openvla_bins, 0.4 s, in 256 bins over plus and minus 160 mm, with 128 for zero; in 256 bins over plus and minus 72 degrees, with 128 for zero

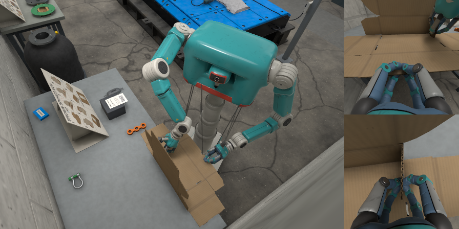R -46 193 1187, -49 67 56, 24 -52 82, 0, tips 0 -6 121, 9 0 116, 0 7 122, -9 0 118. L 183 245 1193, -87 48 -10, -44 -86 -24, 0, tips 0 5 122, 7 0 122, 0 -8 122, -8 0 123. Base. Camera 1953, 5 -59 -80

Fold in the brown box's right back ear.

128 132 134 128 128 128 0 128 128 128 128 128 128 128 128 128 128 128 128 128 128 128 128 128 128 0 128 128 128 128 128 128 128 128 128 128 128 128 128 128 128
